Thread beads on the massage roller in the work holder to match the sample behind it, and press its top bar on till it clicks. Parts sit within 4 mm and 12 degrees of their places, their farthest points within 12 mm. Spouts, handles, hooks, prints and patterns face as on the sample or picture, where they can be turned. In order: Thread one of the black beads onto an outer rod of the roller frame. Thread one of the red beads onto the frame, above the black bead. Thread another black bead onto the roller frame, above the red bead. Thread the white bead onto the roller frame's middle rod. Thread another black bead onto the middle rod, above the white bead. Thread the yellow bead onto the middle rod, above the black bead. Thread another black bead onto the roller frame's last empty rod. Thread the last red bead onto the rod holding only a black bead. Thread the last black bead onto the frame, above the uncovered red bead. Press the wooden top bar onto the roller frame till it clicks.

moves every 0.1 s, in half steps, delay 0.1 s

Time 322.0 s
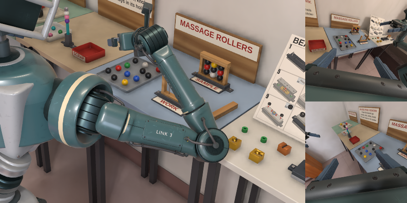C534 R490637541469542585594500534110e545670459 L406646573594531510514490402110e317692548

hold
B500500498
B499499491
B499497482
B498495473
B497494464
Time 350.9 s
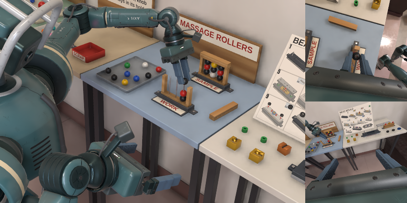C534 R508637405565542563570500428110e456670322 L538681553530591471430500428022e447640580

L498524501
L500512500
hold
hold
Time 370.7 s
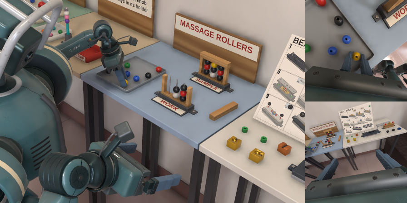C534 R508637406565542563570500428110e457670322 L488701585538593497493500400023e402684566

hold
L500486500
L502470499
L511444496500506500500
L525428488500512500500
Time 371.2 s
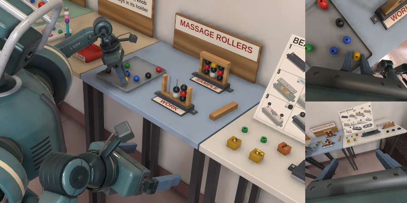C534 R508637406565542563570500428110e457670322 L488695585538593497491500400023e404682568

L546426475500522500500
L563436464500530500500
L572444458500536500500
L574446458499536498500
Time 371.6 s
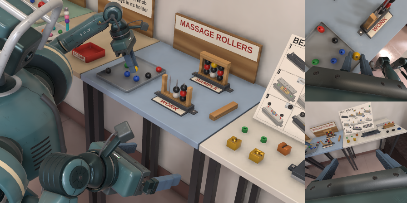C534 R508637406565542563570500428110e457670322 L498682579536593491475500403023e413675574

L575454457499536498500
L579464455499536498500
L580476453500536500500
L582486452500536500500
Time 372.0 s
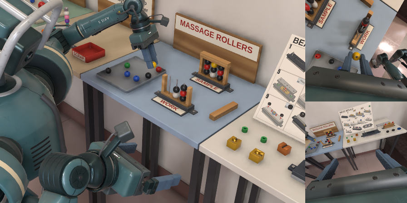C534 R508637406565542563570500428110e457670322 L516673568532593480448500415023e431658581

L580498453499534498500
L575508457499530498500
L554516468499520498500
L531520481499510498500
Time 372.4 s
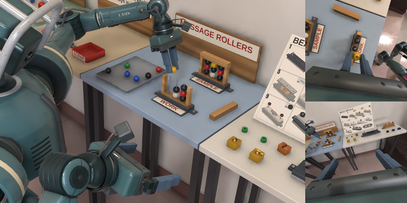C534 R509638405565542563570500428110e457670322 L531674559527593474431500427023e443644581

L512516493499504498500
hold
hold
hold
L498506501
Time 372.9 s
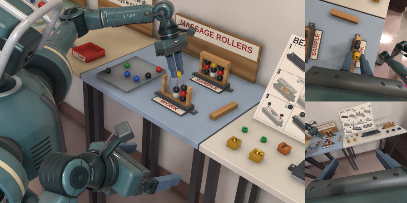C534 R508637406565542563570500428110e457670322 L532676558527592473430500429023e444643581

L499510503
L501514502
L500516500
L499526498
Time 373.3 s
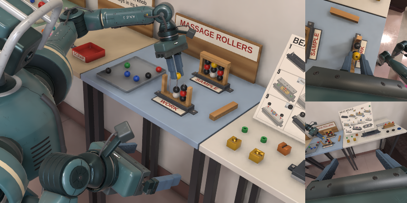C534 R508637406565542563570500428110e457670322 L532679558527592473430500429023e443644581

L500534500
L500534500
L500524500
L500512500
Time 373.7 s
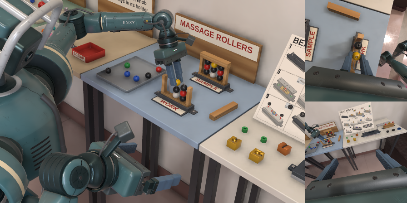C534 R508637406565542563570500428110e457670322 L532685558527592473430500429023e443645581

L500504500
hold
hold
L500498500500500500511
hold
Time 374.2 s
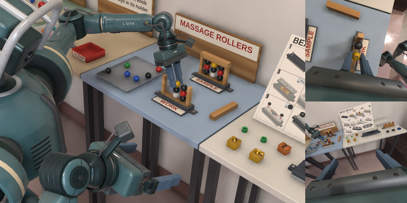C534 R508637406565542563570500428110e457670322 L532686558527592473430500429023e442645581

L500500500
hold
L500498500
L500484500
